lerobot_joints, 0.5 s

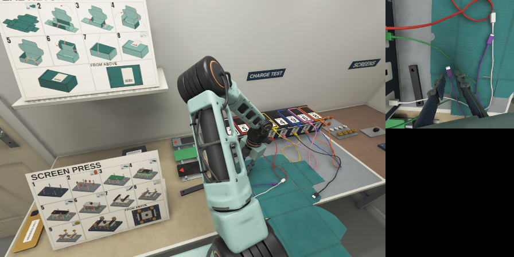R joints -7 50 -54 116 57 47 -12, 383 -253 41, -1 0 -100, -94 -34 1, 28. Torso joints 374. Base. Camera 2 114 698, 73 -19 -65, -25 -97 0
{"j1.pos": -7.4, "j2.pos": 49.7, "j3.pos": -54.4, "j4.pos": 115.7, "j5.pos": 57.3, "j6.pos": 47.2, "j7.pos": -11.8, "grip.pos": 20, "t1.pos": 373.5, "forward.pos": 0.0, "left.pos": 0.0, "turn_left.pos": 0.0}

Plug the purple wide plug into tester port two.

{"j1.pos": -5.8, "j2.pos": 51.5, "j3.pos": -52.2, "j4.pos": 116.0, "j5.pos": 60.6, "j6.pos": 45.2, "j7.pos": -14.5, "grip.pos": 0, "t1.pos": 374.3, "forward.pos": 0.2, "left.pos": 0.0, "turn_left.pos": 0.0}
